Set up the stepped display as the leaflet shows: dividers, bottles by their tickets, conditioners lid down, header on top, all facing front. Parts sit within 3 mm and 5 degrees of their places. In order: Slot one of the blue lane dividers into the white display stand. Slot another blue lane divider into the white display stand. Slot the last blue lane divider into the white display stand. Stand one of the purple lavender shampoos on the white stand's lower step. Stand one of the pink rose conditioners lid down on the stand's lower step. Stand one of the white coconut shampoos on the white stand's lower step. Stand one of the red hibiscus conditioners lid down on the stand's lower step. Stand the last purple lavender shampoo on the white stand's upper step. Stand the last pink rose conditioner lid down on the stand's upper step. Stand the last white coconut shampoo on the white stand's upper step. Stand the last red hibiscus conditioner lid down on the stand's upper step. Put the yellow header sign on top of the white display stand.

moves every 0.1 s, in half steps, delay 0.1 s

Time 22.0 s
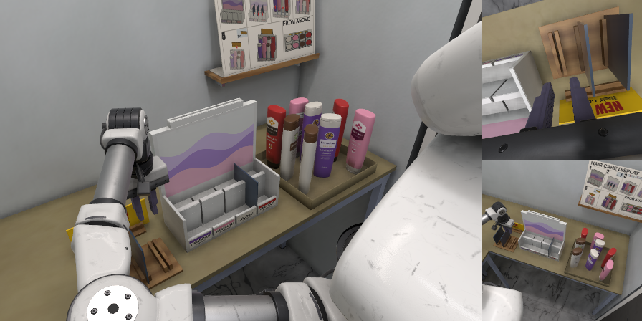C534 R446635392500600503419502442022e463594305

R461518466
R479520482
R493514495
R498506499
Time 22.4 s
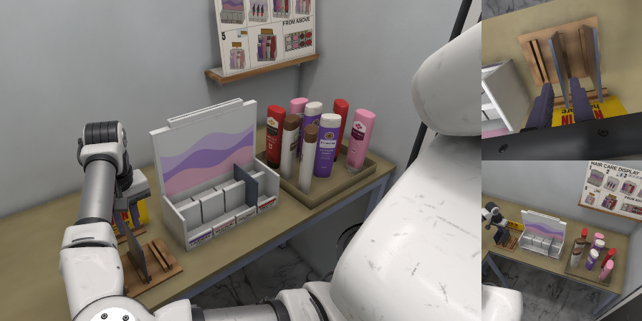C534 R439639386500600503419502442022e464596300

hold
R500500500
hold
R500504500
R504516500
R504528500
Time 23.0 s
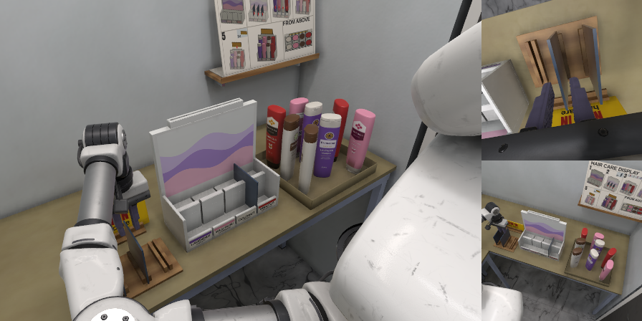C534 R439640386500600502419501442022e464597299

R504540501
R502542501
R502536501
R500522500
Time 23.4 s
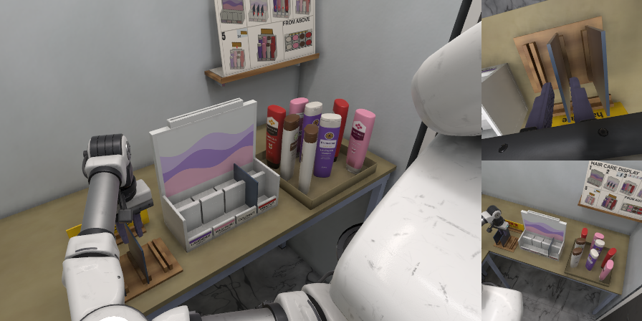C534 R440646386500600502419501442022e464600299

hold
hold
R500500500498500499496
hold
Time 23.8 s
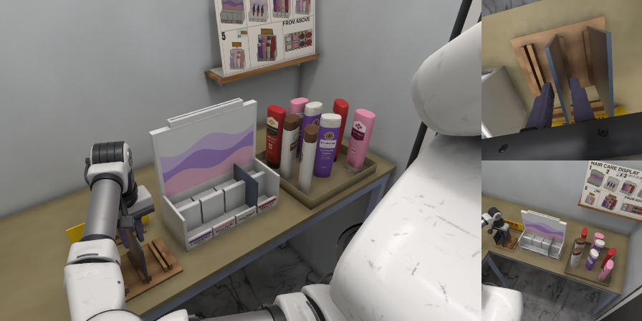C534 R440649386500600503419501442022e464602299

hold
hold
hold
R500500500502500501496
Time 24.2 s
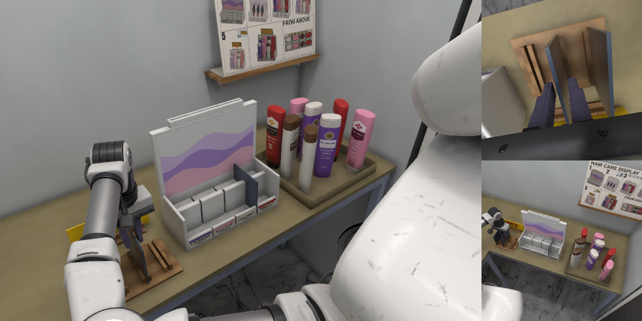C534 R440649386500600502419501442018e463602299

hold
R500500500500500500496
hold
R500500500500500500497
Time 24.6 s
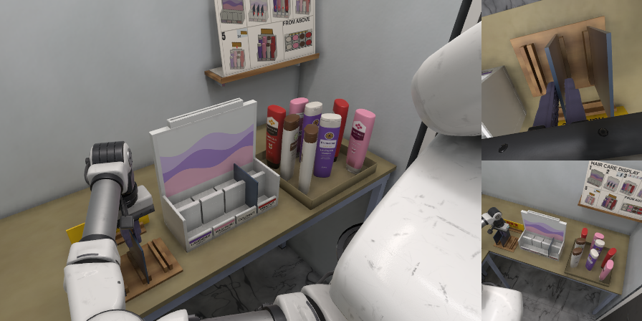C534 R440649386500600502419501442010e464602298

hold
R500500500500500500497
hold
hold
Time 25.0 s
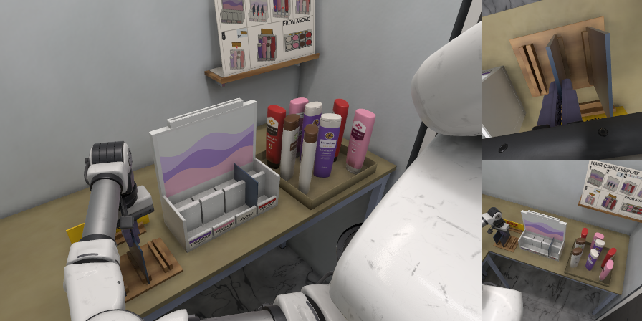C534 R439649385500600502419501442003e464602298

R502500501500500500500
R502490501
R502478501501500498506
R502452501
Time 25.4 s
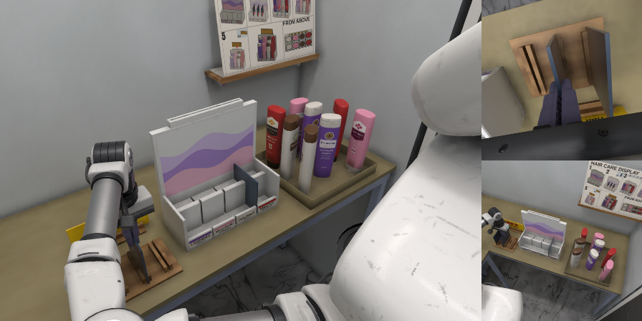C534 R439649385499600502419500442003e464601299

R502430501
R507408505
R510398508
R523408519
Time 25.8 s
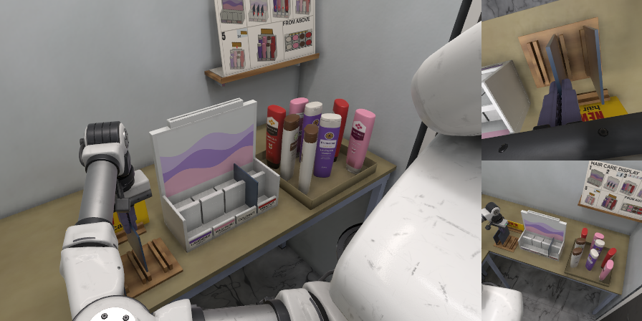C534 R440634386500600502419501442003e465592301

R537424533e506454530
R554450550e504458540
R569470562e502468548
R579488570
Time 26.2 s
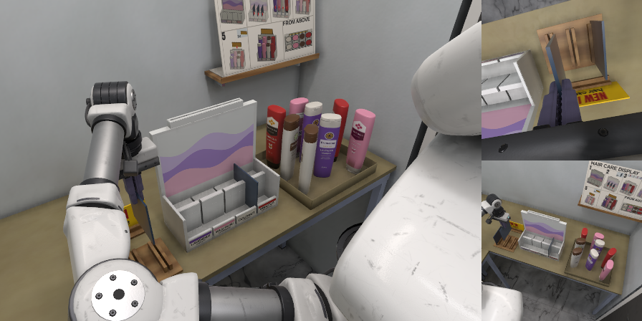C534 R448620393500600502419501442003e466584309

R584498574
R584502574
R584504574
R584504574
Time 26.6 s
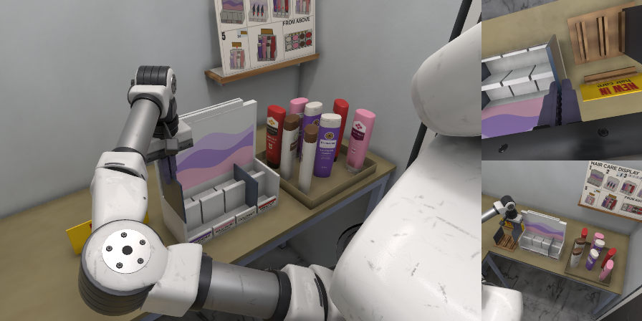C534 R465619408500600501419501442003e465582322

R585504574
R582502573
R577504569502500501500
R562510557
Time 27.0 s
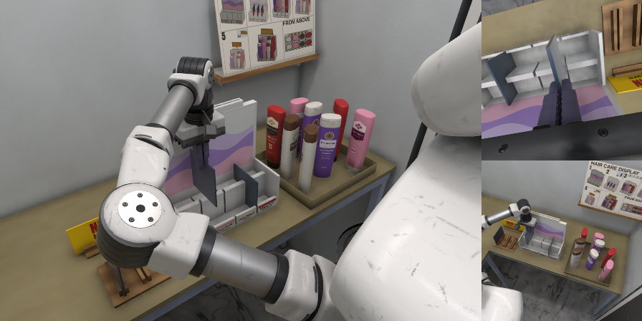C534 R481620423500600501419501442003e467579337

R545518546e510496548
R525520531
R512518519
R502512507
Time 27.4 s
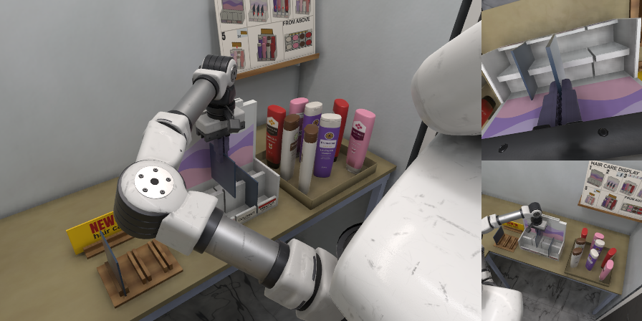C534 R489623431500600502419501442003e468579344

hold
hold
hold
R499504502
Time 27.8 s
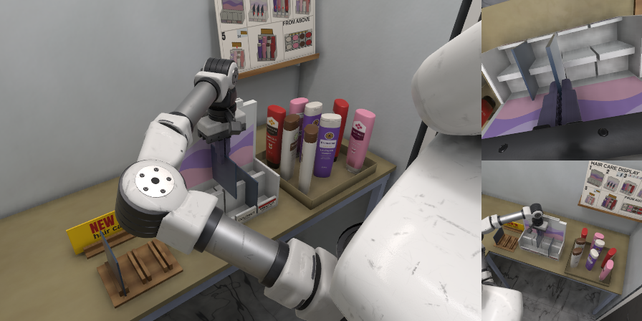C534 R490625432500600502419501442003e468580344

R499506504
R498510506
R497510508
R498512506
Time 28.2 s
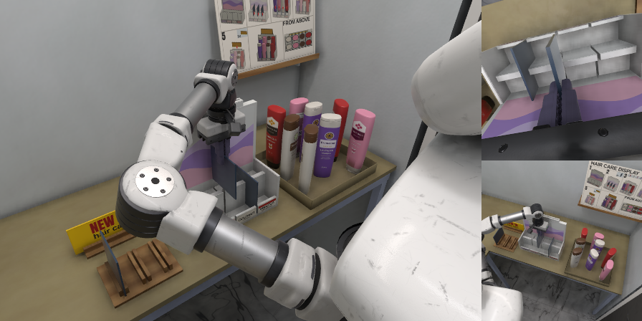C534 R489626433500600502419501442003e468581345

R499516502
R500522500
R498528499
R500534500
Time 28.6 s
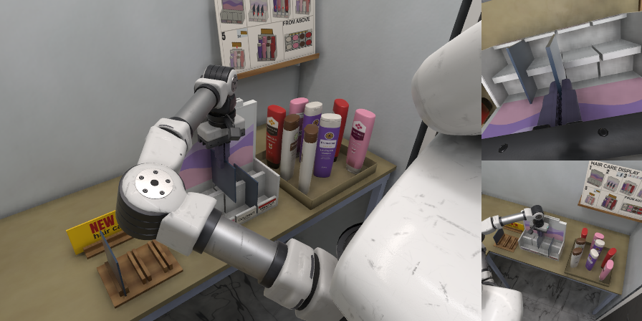C534 R489630433500600502419501442003e467582345

R500540500
R500542500
R500542500
R500542500
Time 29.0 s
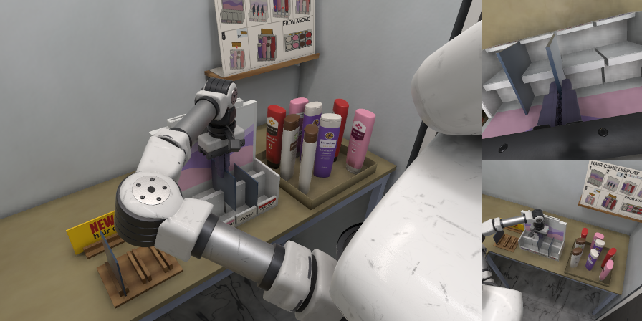C534 R489639433500600502419501442003e466586345

R500542500
R500540500
R500536500
R500528500
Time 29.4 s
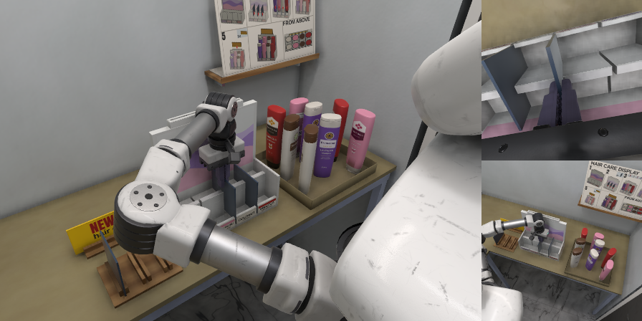C534 R489647433500600502419501442003e464590345

R500518500
hold
hold
R500500500
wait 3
R500500500500500500515
R500500500500500500512
hold
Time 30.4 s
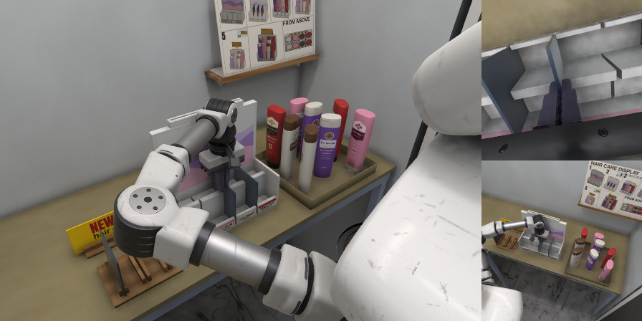C534 R489649433500600502419501442003e464591345

hold
hold
hold
hold
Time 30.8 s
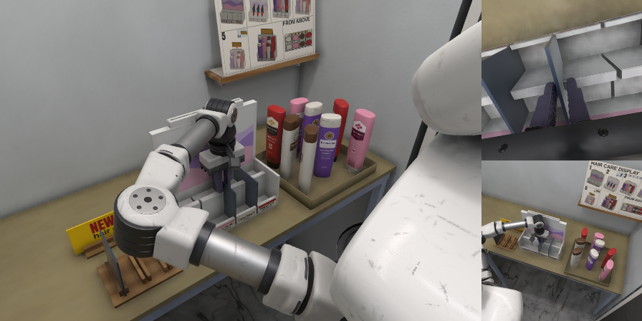C534 R489649433500600502419501442015e464591345

R500492500
R498480499502500501500
R499456497
R498438495502500501500
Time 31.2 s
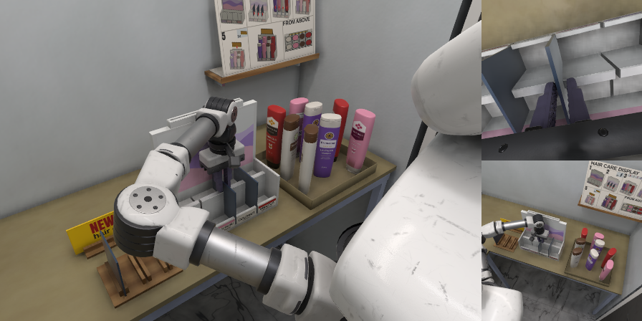C534 R489647433500600503419501442015e464591345

R484432486
R468442471
R444458449
R428474435
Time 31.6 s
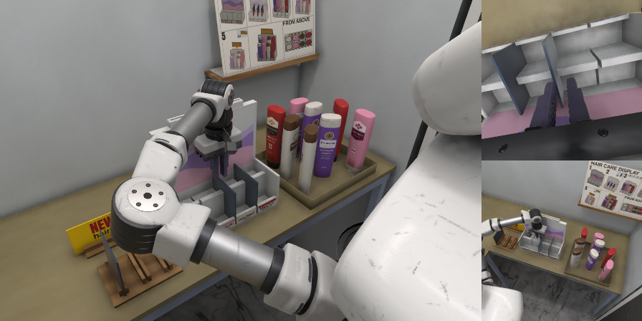C534 R485634429499600504419502442015e465585338

R417490424
R415502424498500499500
R414506421
R414508421498500499507
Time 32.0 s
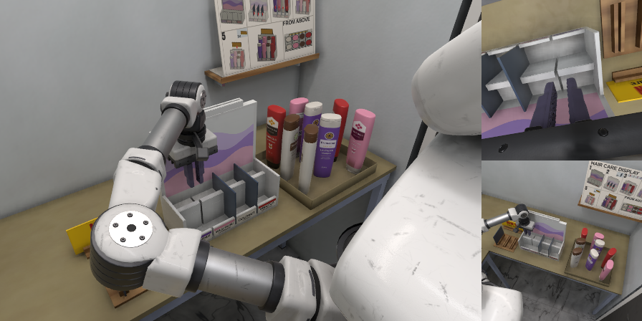C534 R471632416500600504419502442015e463586325

R414508421
R413508423
R413506423
R414506421
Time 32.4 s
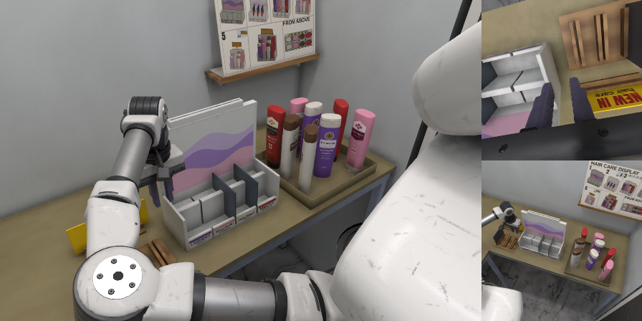C534 R453633400500600503419502442022e463590311

R415508424
R420512428e510508455
R433516439
R446516450
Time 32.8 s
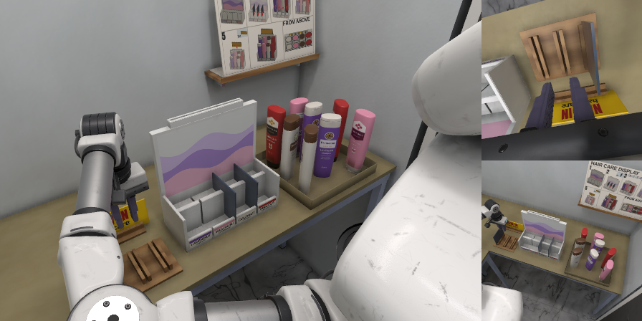C534 R437635385500600503419502442022e465593300

R465516468
R479518482498500499500
hold
R498506499
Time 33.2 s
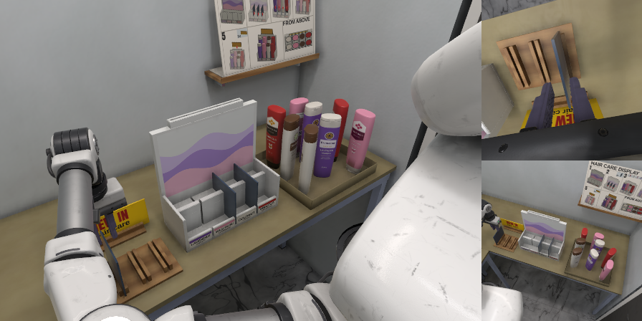C534 R429638378500600503419502442022e466595296

hold
hold
hold
R500512500
R500526500
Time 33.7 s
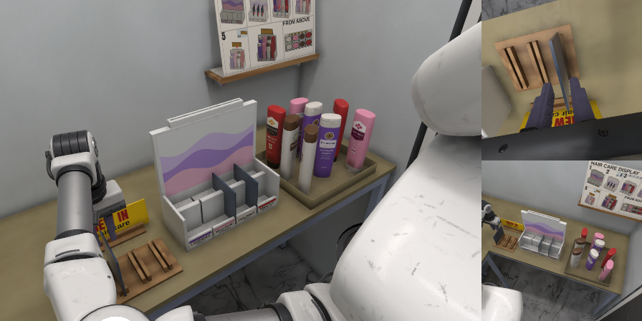C534 R428639377500600502419502442022e466595296

R500540500
R502542501
R502536501
R500526500
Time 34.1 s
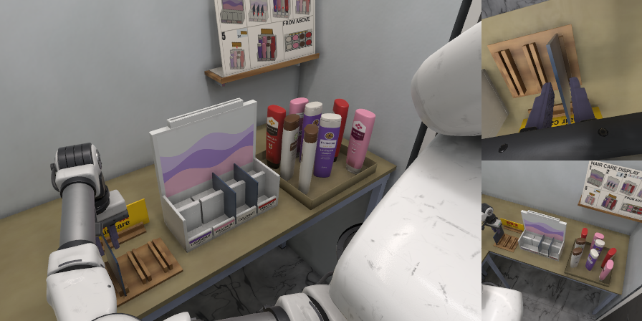C534 R429647378500600502419502442022e465599295

R500514500
hold
hold
R500500500500500500496
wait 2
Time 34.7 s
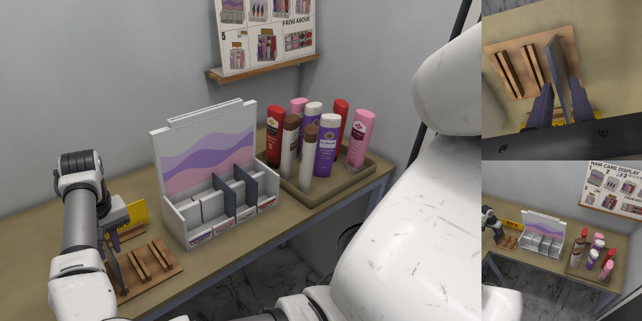C534 R429649378500600502419502442022e465600295

hold
R500500500500500500496
hold
R500500500500500500496
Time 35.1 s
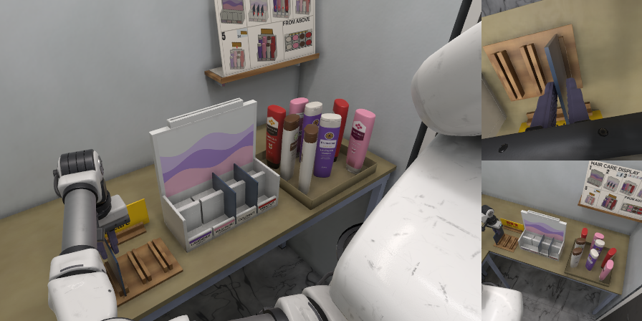C534 R428649378500600502419502442014e465600295

hold
R500500500500500500497
hold
R500500500500500500497
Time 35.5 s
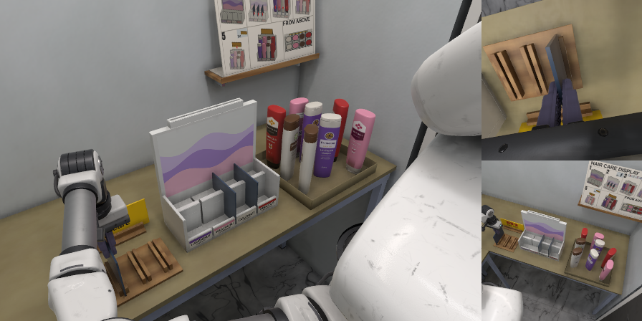C534 R428649378500600502419502442005e465600295

hold
hold
hold
R502492501
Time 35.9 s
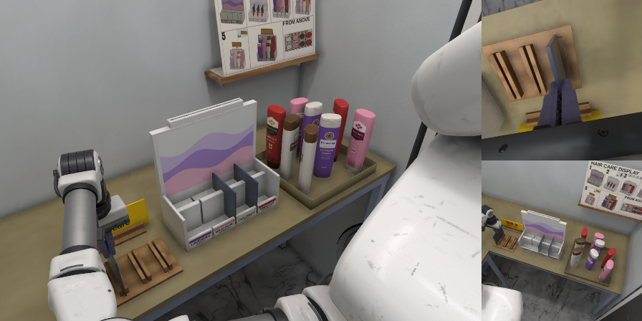C534 R428649377500600502419501442003e465600295

R502480501501500498506
R502456501
R502430501
R504406506
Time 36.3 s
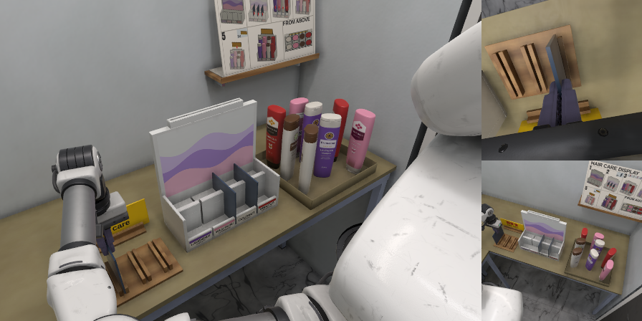C534 R428645377500600502419501442003e465598295

R511396510
R524404522
R541422534
R558448551
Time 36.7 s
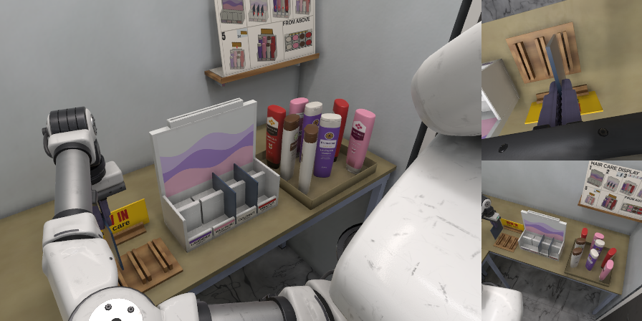C534 R431626379500600502419502442003e466589299

R576474566500500500500
R585490576
R588500580
R588502580
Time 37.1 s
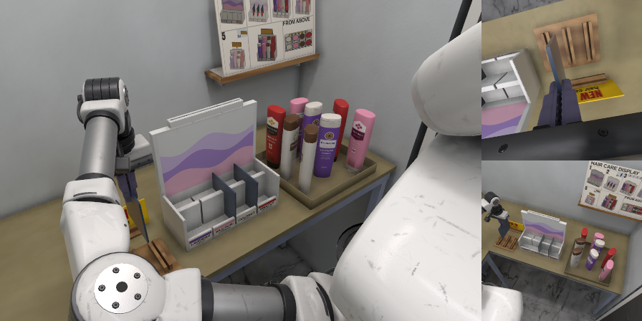C534 R444619392500600502419501442003e466584307

R589504578e497484559
R587504577e500480562
R583504576
R573506568
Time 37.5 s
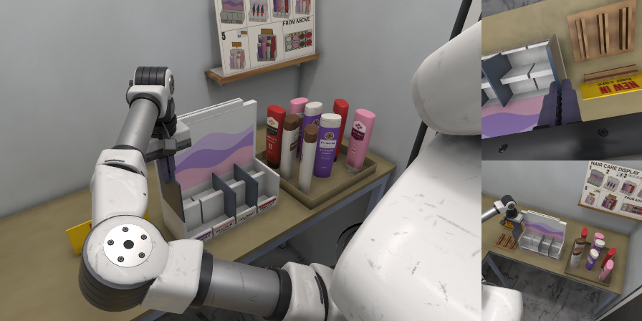C534 R462620407500600502419501442003e465581319

R558514558502500501500
R537520539
R517522523
R505516510
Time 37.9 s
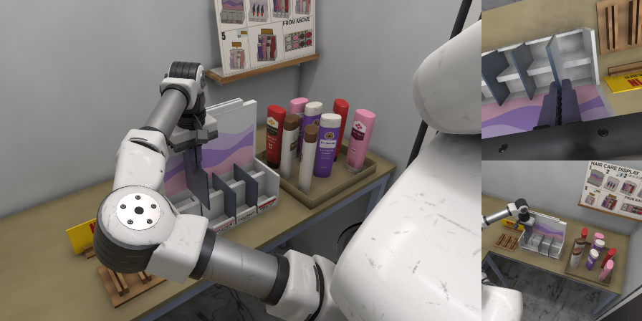C534 R474623420500600502419501442003e465580330

hold
hold
hold
R499502502
R496506505502500501500
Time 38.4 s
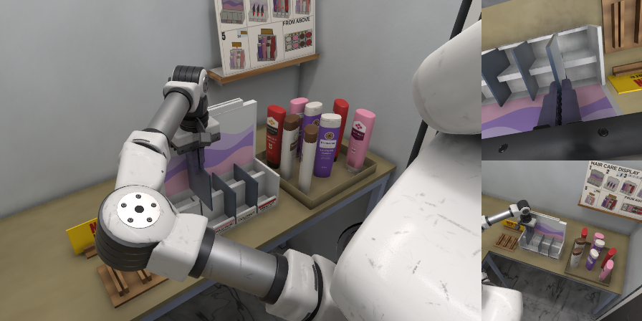C534 R474625420500600503419501442003e465581331

R495510507501500503500
R497510508
R500512506
R499514502
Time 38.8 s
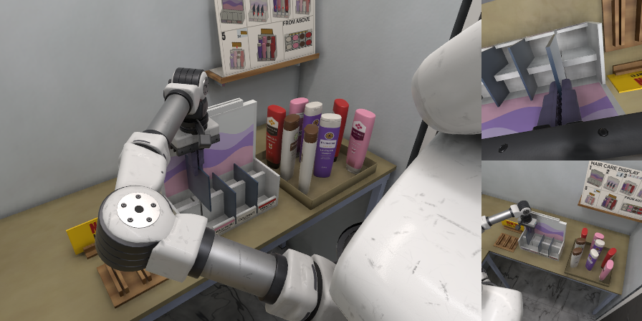C534 R474626421499600503419501442003e465581331

R500522500
R500530500
R500538500
R500540500
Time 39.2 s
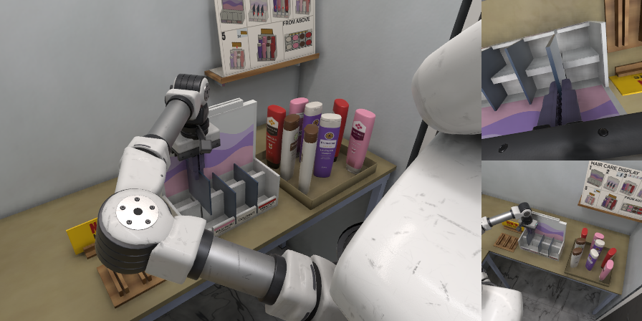C534 R474631422499600503419501442003e464583332

R500540500
R500540500
R499542502
R500542500
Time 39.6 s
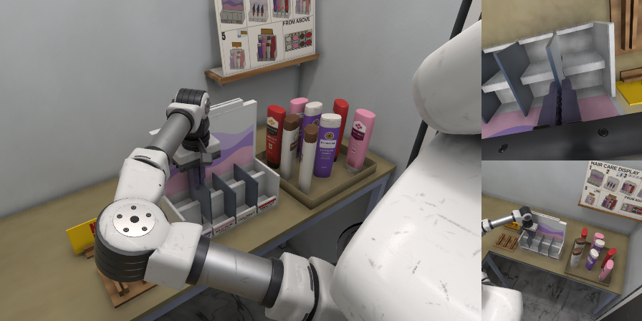C534 R474639422499600503419501442003e463587331

R500540500
R500536500
R500526500
R500518500
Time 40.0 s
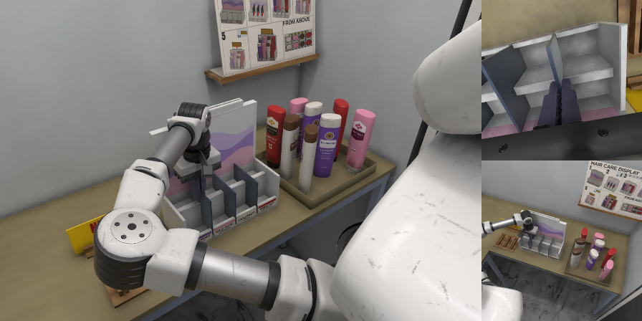C534 R474647422499600503419501442003e462591331

hold
R500504500
hold
hold
R500500500
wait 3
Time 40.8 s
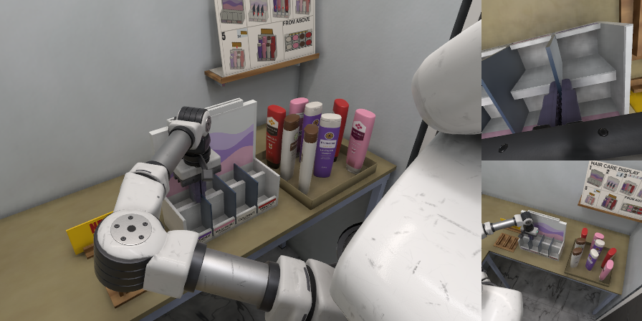C534 R474649422499600503419501442003e462592331

R500500500500500500514
R500500500500500500512
hold
hold
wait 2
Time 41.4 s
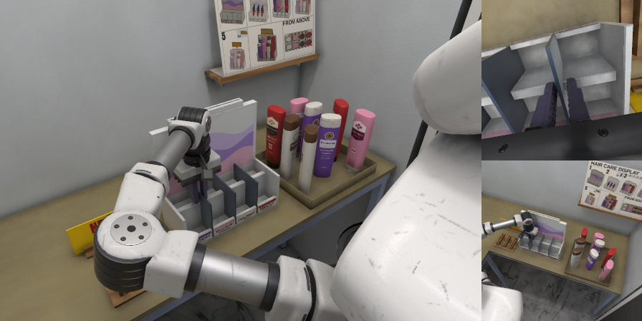C534 R474649422499600503419501442015e462592331

R500498500
R500490500502500501500
R498478499
R498462499
